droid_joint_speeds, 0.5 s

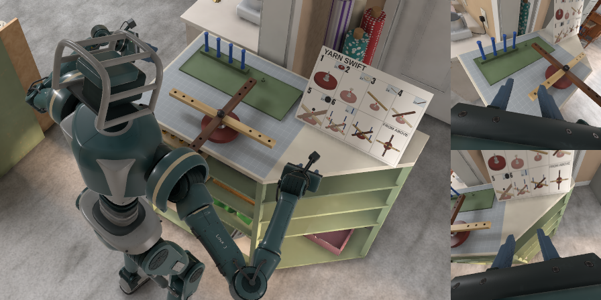R joints -45 67 46 128 -108 49 5, 422 -394 219, 74 20 -64, 27 -96 1, 42. L joints -6 51 21 120 -97 68 -26, 449 326 224, 64 -52 -56, -64 -77 -1, 46. Torso joints 474. Base. Camera -437 -808 1598, 44 39 -81, 67 -74 1

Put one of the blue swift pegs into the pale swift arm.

[0.00, 0.00, 0.00, 0.00, 0.00, 0.00, 0.00, 0.62, 0.00, 0.00, 0.01, 0.00, 0.00, 0.00, 0.00, 0.58, 0.000, 0.048, 0.067, -0.290]
